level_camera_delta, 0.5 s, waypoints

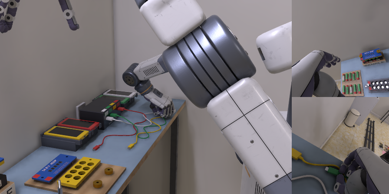R 71 542 1352, 7 98 20, 95 -1 -30, 0, tips 18 38 105, 19 55 105, 7 44 68, -10 41 60, -21 40 54. L -187 77 635, 0 100 0, 100 0 4, 96, tips 15 12 123, 21 -106 124, 4 -106 125, -13 -107 122, -28 -104 102. Base. Camera 1337, 0 32 95, 100 0 0

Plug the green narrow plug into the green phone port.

R500497500500500500501t501505498i500496500m500500497r500502498l500501499 L499501501500500500500 B500500500
